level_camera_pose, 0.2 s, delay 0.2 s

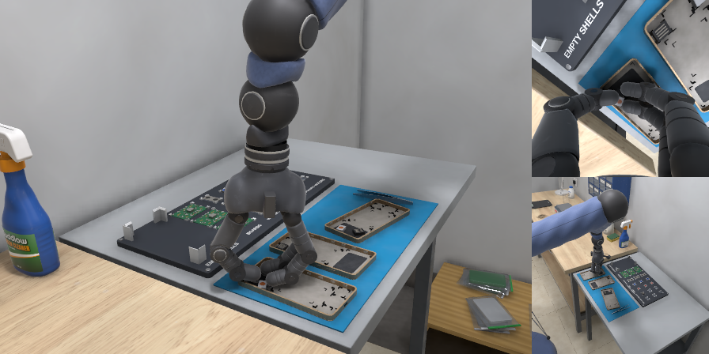R -21 397 607, -8 100 -2, 99 8 12, 3, tips 0 -14 159, 15 9 159, -15 14 160. Base. Camera 407, -1 36 93, 100 4 0
R495599402492600498599508512003t500500500i500500500m500500500 B500500500

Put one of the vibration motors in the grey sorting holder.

R495597403492600498599508512000t500502498m500497499
